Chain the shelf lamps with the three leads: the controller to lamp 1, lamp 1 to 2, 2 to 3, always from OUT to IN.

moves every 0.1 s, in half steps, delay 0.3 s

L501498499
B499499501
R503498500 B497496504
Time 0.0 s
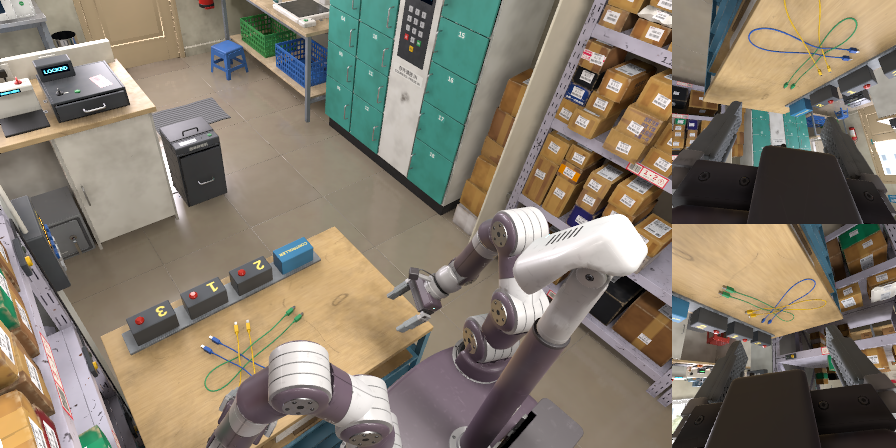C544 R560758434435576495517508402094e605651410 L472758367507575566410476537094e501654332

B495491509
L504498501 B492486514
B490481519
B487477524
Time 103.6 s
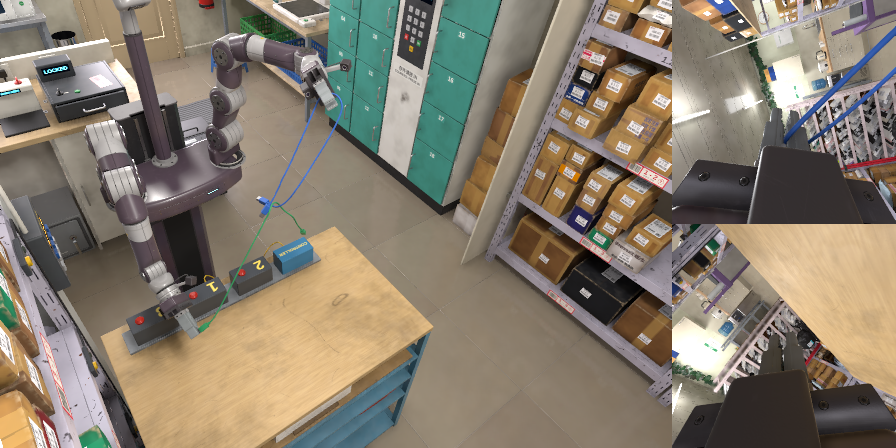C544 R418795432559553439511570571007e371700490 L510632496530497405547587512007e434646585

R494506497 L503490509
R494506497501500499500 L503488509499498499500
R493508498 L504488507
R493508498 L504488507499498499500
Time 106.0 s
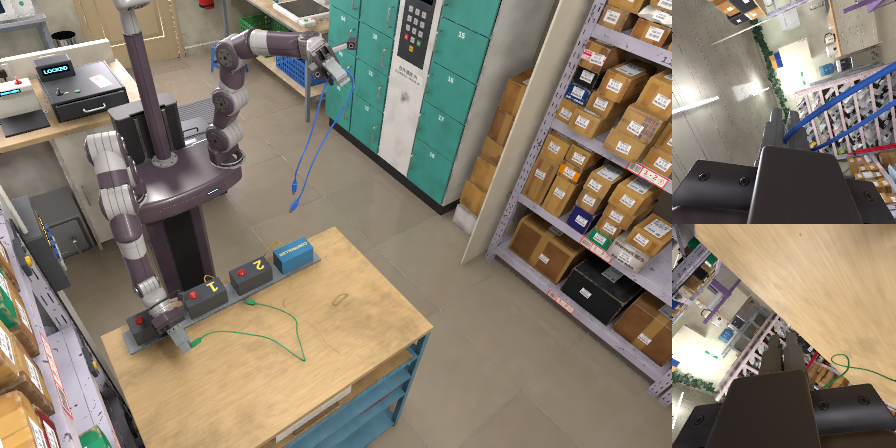C544 R411807426558554440512567573007e369710483 L516620503536492407550586512007e436646586

R493506498 L503488509499498499500
R494506497 L501490507
L500494506
L499496504499500499500
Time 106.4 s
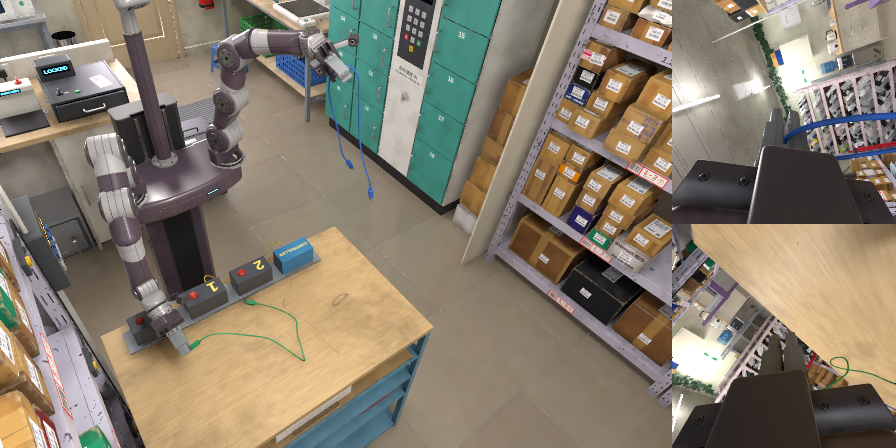C544 R410809426558555440512566574007e368712482 L517618504537491408551585512007e437647585

hold
hold
hold
hold
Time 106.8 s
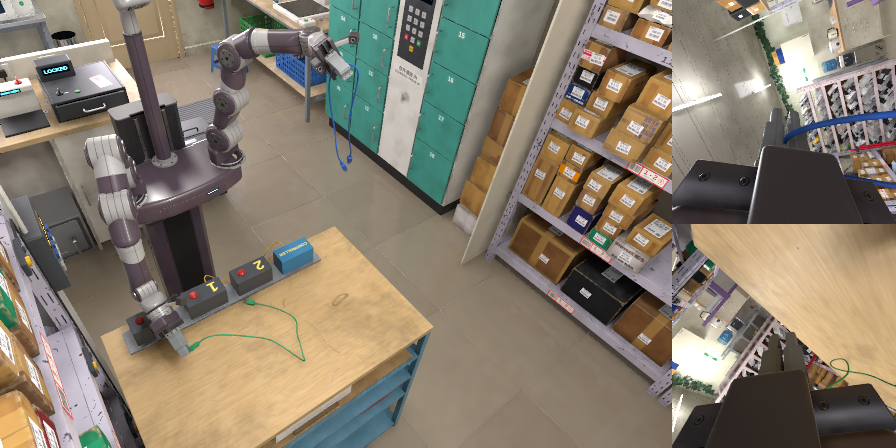C544 R410809425558555440512566574007e368712481 L518617504537490408551585512007e437647585

hold
R500498500
hold
L497498503
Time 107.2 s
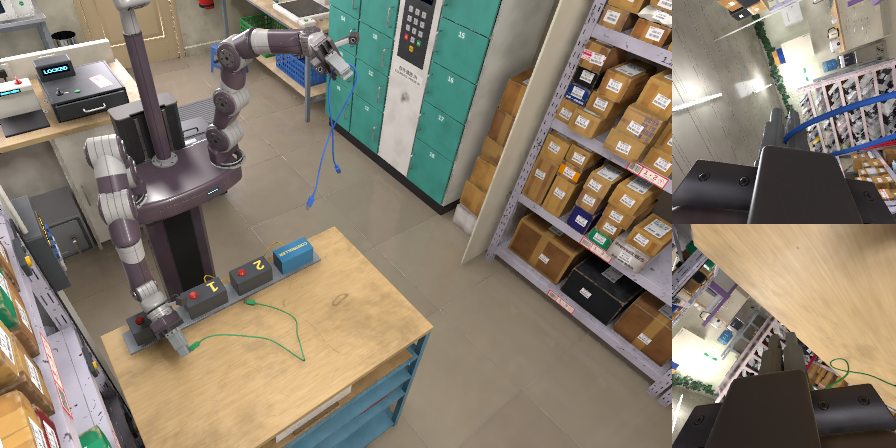C544 R410809425558555440512566574007e368712481 L518617504537490408551585512007e437647585

hold
hold
hold
hold
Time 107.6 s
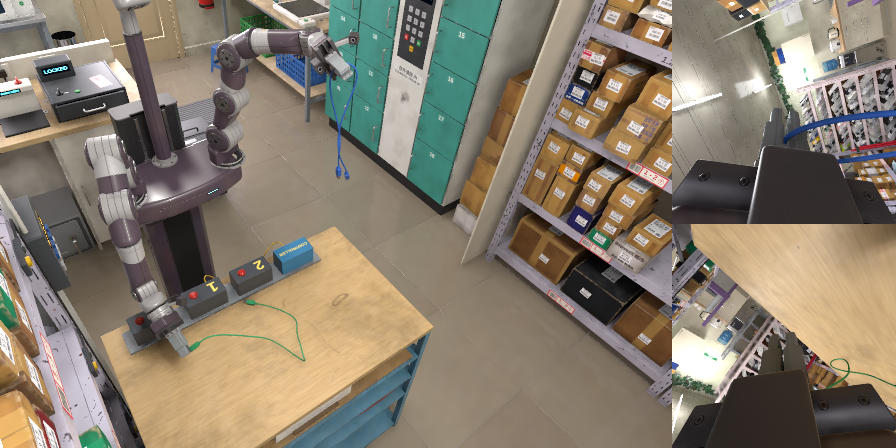C544 R410809425558555440512566574007e368712481 L517617504537490408551585511007e437647586

hold
hold
hold
hold
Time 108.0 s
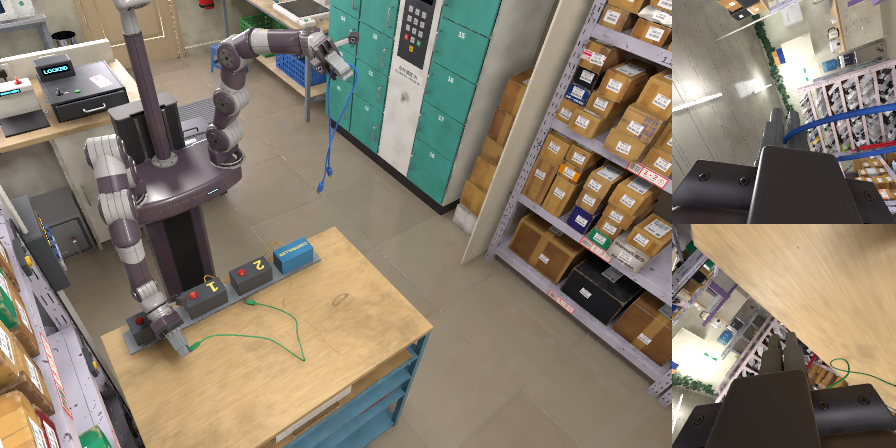C544 R410809425558555440512566574007e368712481 L517617504537490408551585512007e437647586

hold
hold
hold
hold
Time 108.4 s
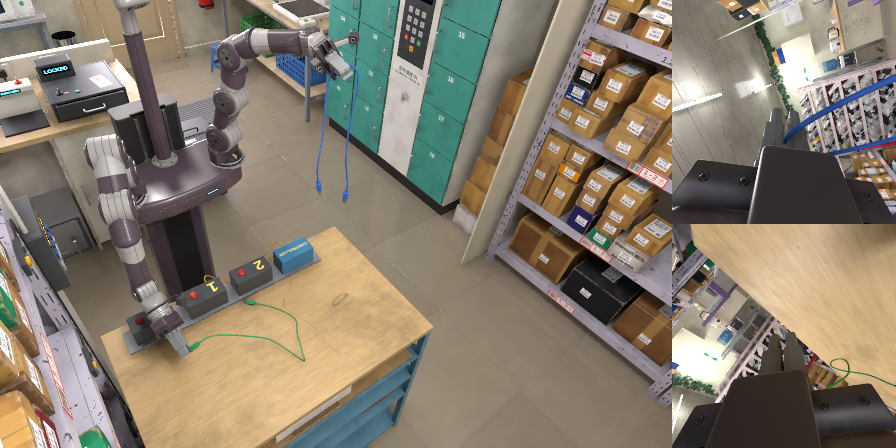C544 R410809425558555440512566574007e368712481 L517617504537490408551585512007e437647586

hold
hold
hold
hold
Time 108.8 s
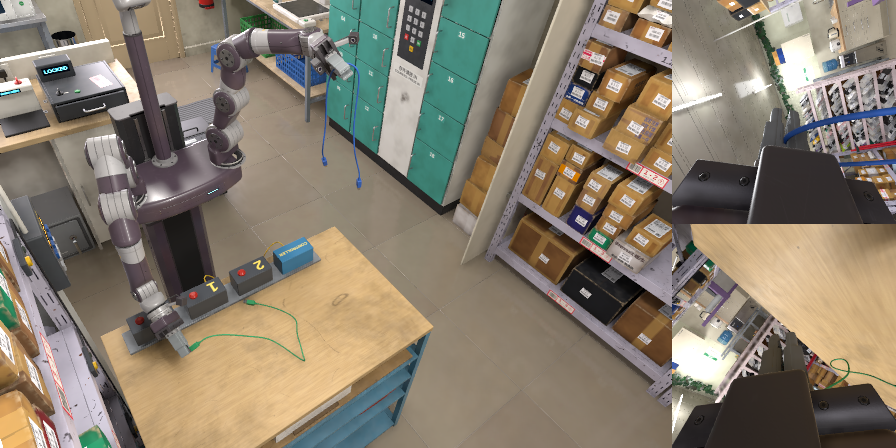C544 R410809425558555440512566574007e368712481 L517617504537490408551585512007e437647586

hold
hold
hold
hold
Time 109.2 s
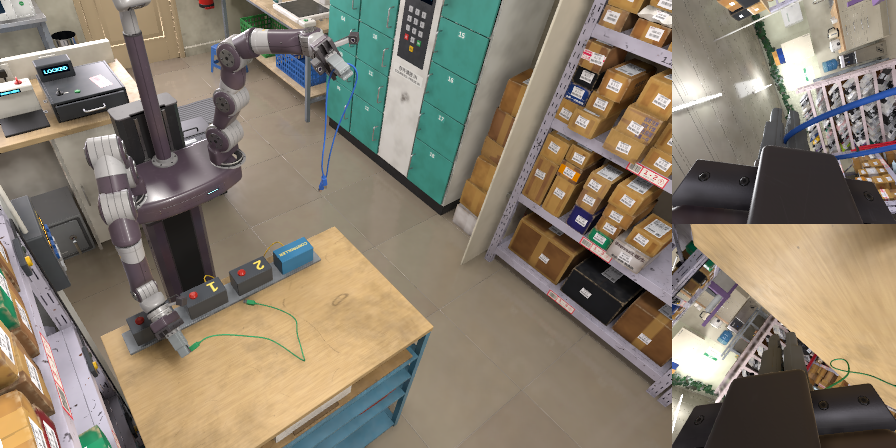C544 R410809425558555440512566574007e368712481 L517617504537490408551585512007e437647586

hold
hold
hold
hold
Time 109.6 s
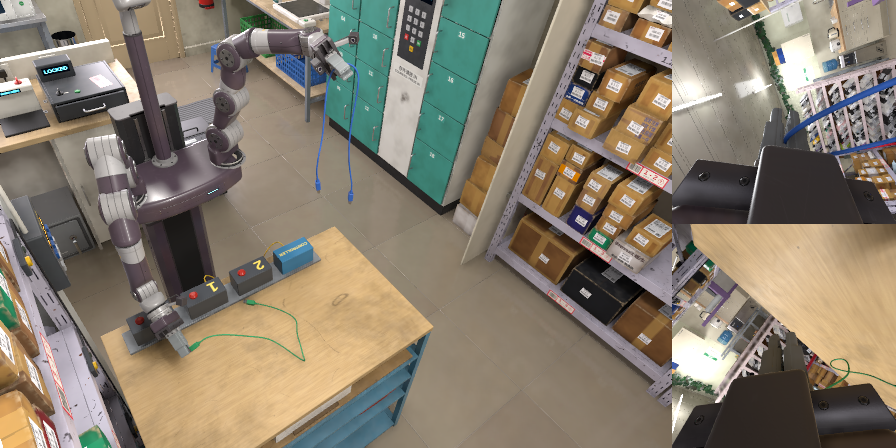C544 R410809425558555440512566574007e368712481 L517617504537490408551585512007e437647586

hold
hold
hold
hold
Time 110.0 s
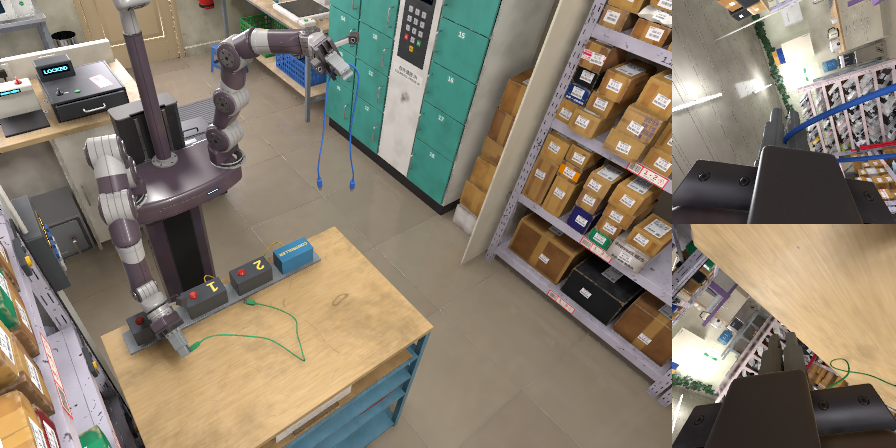C544 R410809425558555440512566574007e368712481 L517617504537490408551585512007e437647586

hold
hold
hold
hold
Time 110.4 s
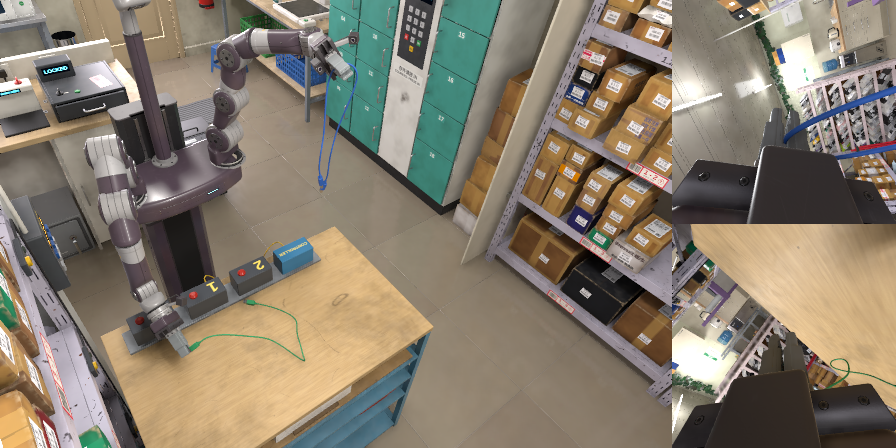C544 R410809425558555440512566574007e368712481 L517617504537490408551585512007e437647586

hold
hold
hold
hold
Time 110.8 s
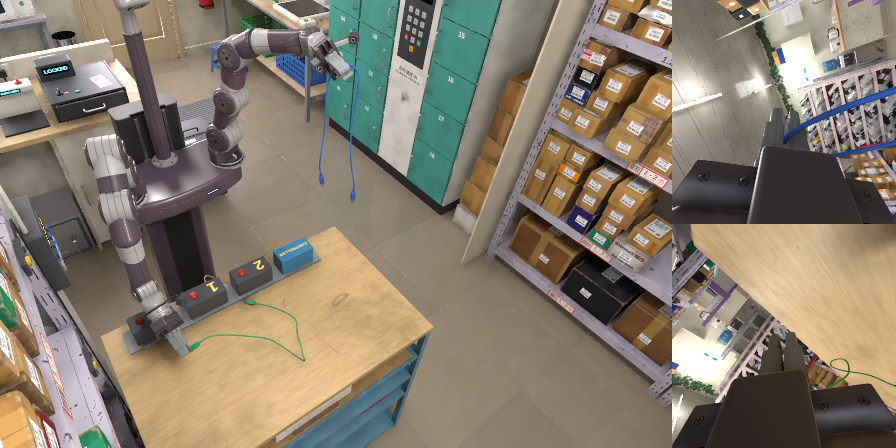C544 R410809425558555440512566574007e368712481 L517617504537490408551585512007e437647586

hold
hold
hold
hold
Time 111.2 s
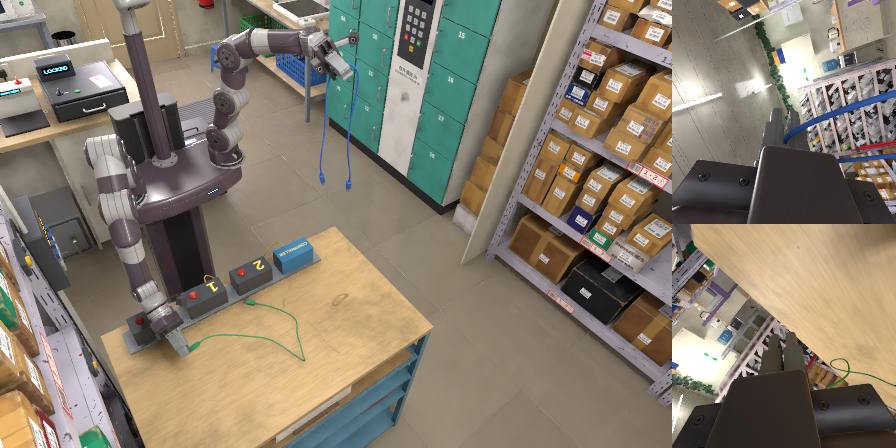C544 R410809425558555440512566574007e368712481 L517617504537490408551585512007e437647586

hold
hold
hold
hold
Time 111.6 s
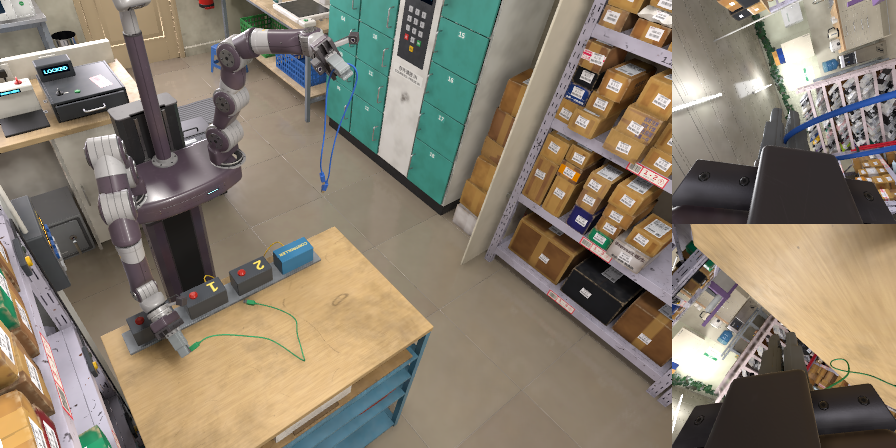C544 R410809425558555440512566574007e368712481 L517617504537490408551585512007e437647586

hold
hold
hold
hold
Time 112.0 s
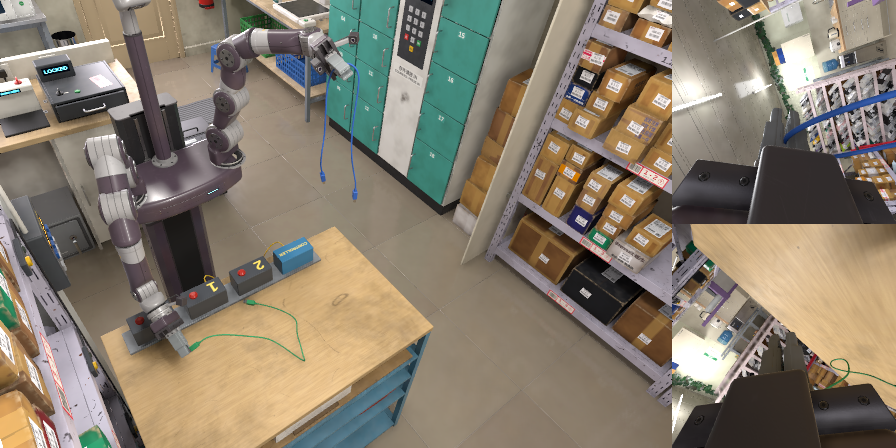C544 R410809425558555440512566574007e368712481 L517617504537490408551585512007e437647586

hold
hold
hold
hold
